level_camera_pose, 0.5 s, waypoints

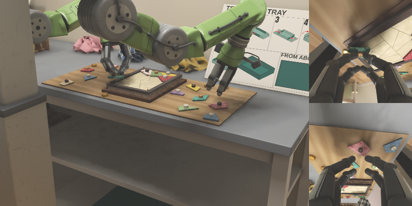R 194 408 1174, -31 94 15, -43 0 -90, 21, tips 18 -19 147, 18 18 147, -18 18 147, -18 -18 147. L -122 396 1305, 13 94 -31, 92 0 38, 11, tips 19 13 146, 18 -14 147, -18 -7 147, -18 6 147. Base. Camera 476, 0 37 93, 100 0 0
R548602543469594515457500410021t500500500i500500500m500500500r500500500 L469599576513594469592500538011t500500500i500500500m500500500r500500500 B500500500

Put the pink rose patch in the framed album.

L472601572499594465600500498000t500498499i500502499m500503499r500498499
